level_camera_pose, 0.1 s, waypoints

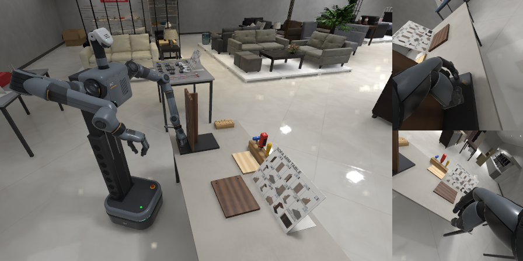R -276 600 732, 2 100 -1, 98 -1 17, 12, tips 17 32 124, 25 61 125, 6 61 125, -14 62 121. L -141 1017 1310, -1 100 1, -58 -1 82, 7, tips 18 -30 108, 25 -63 109, 6 -44 75, -13 -40 67. Base. Camera 1799, -1 56 83, 100 1 0
R431650433502600499598499517012t500500500i500500500m500500500r500500500 L465754577499600501442499582007t500500500i500500500m500500500r500500500 B500500500

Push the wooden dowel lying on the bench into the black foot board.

R431650433501600499598499517012 L465755577501600500443500582007m500500499
